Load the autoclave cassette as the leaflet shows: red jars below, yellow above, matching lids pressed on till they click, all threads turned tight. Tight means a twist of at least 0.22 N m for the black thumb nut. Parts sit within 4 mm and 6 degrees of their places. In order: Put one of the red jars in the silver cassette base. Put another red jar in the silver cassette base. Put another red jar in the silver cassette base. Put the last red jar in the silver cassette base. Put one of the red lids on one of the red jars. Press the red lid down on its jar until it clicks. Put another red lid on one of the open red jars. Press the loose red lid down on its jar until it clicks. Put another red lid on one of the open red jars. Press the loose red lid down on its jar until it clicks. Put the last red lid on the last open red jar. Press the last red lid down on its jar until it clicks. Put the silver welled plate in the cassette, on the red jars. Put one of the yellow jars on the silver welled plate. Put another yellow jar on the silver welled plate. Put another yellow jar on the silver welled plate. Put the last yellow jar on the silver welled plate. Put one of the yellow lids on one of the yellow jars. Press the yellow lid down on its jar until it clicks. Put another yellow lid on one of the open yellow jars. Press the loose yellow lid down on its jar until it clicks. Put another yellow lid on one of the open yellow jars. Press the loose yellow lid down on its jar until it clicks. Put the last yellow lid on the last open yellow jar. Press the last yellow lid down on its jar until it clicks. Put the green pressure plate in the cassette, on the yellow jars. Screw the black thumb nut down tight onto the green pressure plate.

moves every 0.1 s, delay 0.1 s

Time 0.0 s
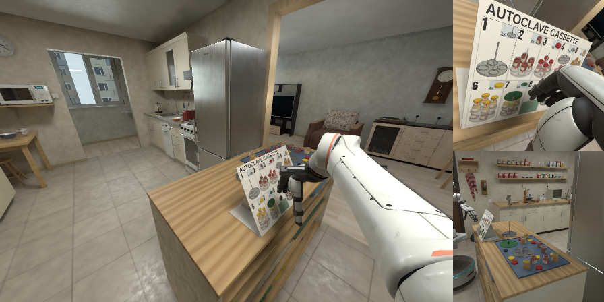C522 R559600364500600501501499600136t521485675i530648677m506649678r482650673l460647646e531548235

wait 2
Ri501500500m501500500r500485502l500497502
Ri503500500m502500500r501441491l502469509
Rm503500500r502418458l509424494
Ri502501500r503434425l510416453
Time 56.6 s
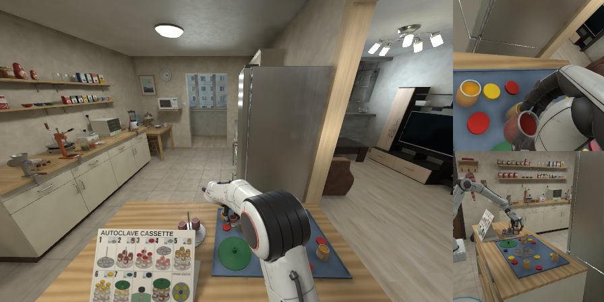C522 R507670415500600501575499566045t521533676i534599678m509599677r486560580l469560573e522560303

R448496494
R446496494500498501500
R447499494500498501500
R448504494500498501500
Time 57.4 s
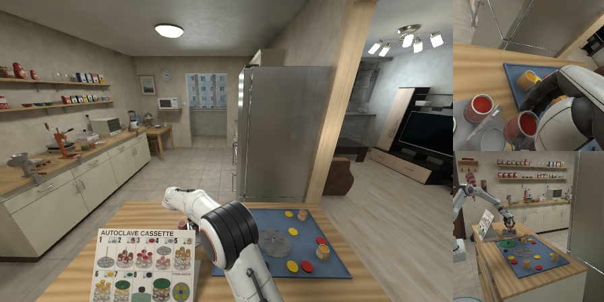C522 R463676411500600500571500570045t521533676i534599678m509599677r486560580l469560573e502571308

R494520499
R501509499
hold
hold
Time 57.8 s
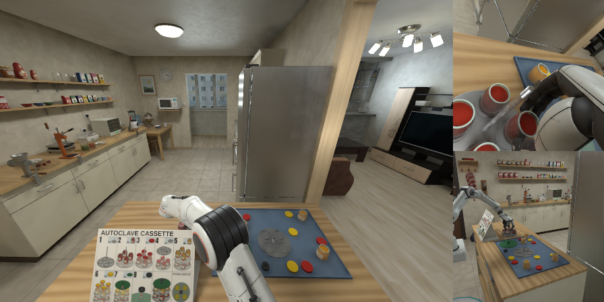C522 R459684411499600501571500571045t521533676i534599678m509599677r486560580l469560573e498576310

hold
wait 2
R502498499
R503497499
hold
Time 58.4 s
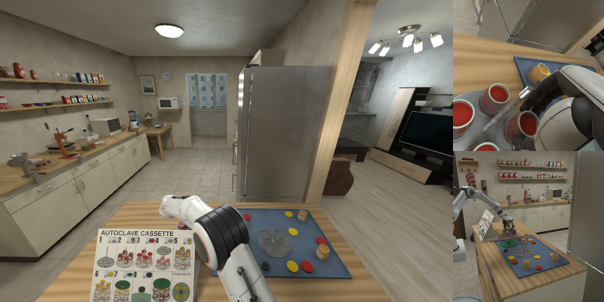C522 R460684411499600501571500571045t521533676i534599678m509599677r486560580l469560573e498576310

hold
hold
R501502500
R501506500
R501510500
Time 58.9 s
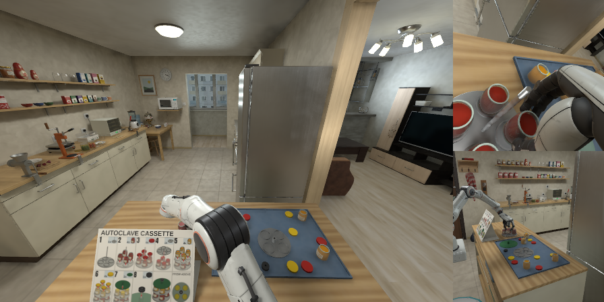C522 R460685411499600501571500571045t521533676i534599678m509599677r486560580l469560573e498576310

R501511499
R501511499
R501509499t501519496i498490498m500491497r500501499
R501504499t500506499i499497499m500497499
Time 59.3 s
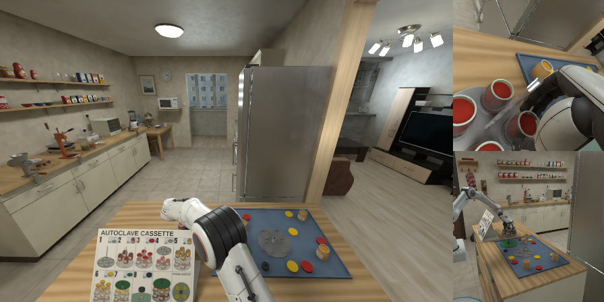C522 R460690412499600500571500571045t521533676i534599678m509599677r486560580l469560573e497578312

R501501499t500499500i500501500m500501500r500499500
Rt500499500m500501500r500499500
Rt500499500i500502500m500502500
Rt500498500i500502500m500502500
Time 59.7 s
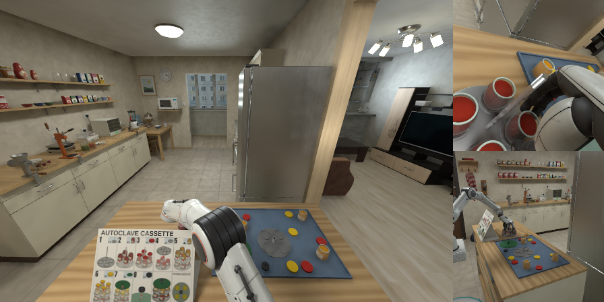C522 R460691412499600501571500571049t521530677i534601678m509601678r486560580l469560572e497579312

Rt500495500i500505500m500505500r500500502l500499502
Rr500499505l500500504
Rt500498500m500503500l500499505
R501494499r500498509l501497508
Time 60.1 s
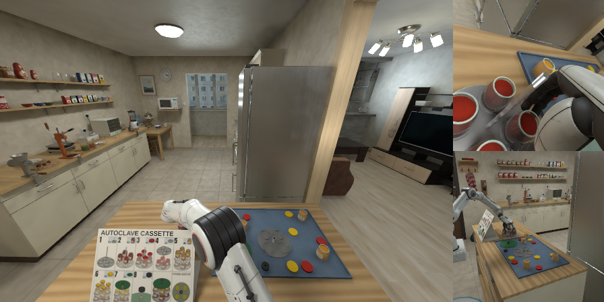C522 R460692412499600501571500571058t521526677i534606678m509606678r486559583l468559576e497579312

R501488499l502497505
R502476499r500499506l501498504
R504465500l500500502
R513463504500501500500r500500502l500500502
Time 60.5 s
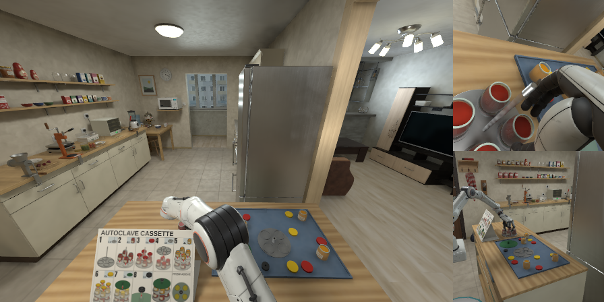C522 R460684412499600501571500571058t521526677i534606678m509606678r486557592l470556583e498577311

R525472510500502500500l501500502
R535485515500503500500
R542498518500504499500
R543507518500504499500
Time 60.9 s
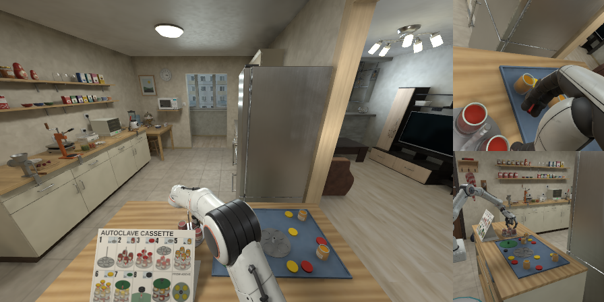C522 R472675417499600501573500568058t521526677i534606678m509606678r486557593l470556585e504572310

R544512518500504500500
R543514518500504500500
R543515518500504499500
R538516516501504499500
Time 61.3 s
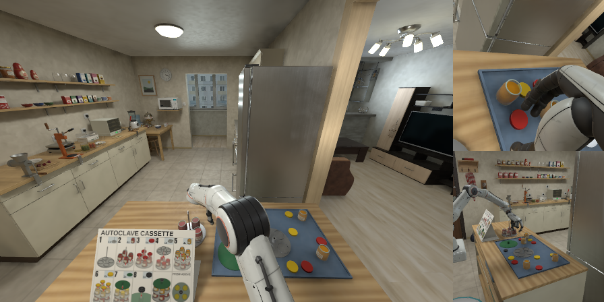C522 R490681425499600500577501564058t521526677i534606678m509606678r486557593l470556585e510573315

R532518513501503500500
R521518508501502500500
R509516502
R501510499
